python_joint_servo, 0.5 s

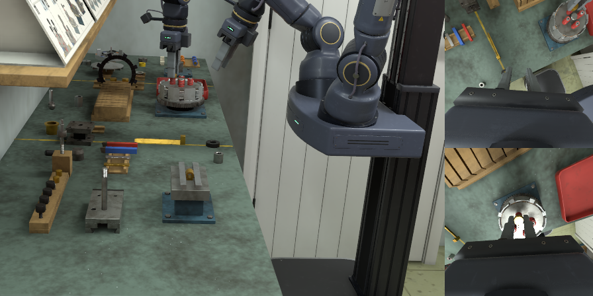R joints -10 52 28 72 -41 75 66, 533 -12 112, 0 0 -100, -34 -94 0, 19. L joints -27 0 -29 114 -7 44 -33, 429 237 195, 36 -22 -91, -51 -86 1, 30. Torso joints 504. Base. Camera 606 1759 507, -12 -94 -33, -99 11 7
right.servo_j([-0.173, 0.911, 0.487, 1.261, -0.709, 1.317, 1.155])
right.gripper.move(0.019)
left.servo_j([-0.464, 0.007, -0.512, 1.987, -0.121, 0.776, -0.577])
left.gripper.move(0.030)
torso.move(0.504)
base.move(0.000, 0.000, 0.000)

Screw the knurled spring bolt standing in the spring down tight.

right.servo_j([-0.300, 0.873, 0.249, 1.258, -0.527, 1.251, 2.211])
right.gripper.move(0.000)
left.servo_j([-0.464, 0.007, -0.511, 1.985, -0.121, 0.779, -0.577])
torso.move(0.503)
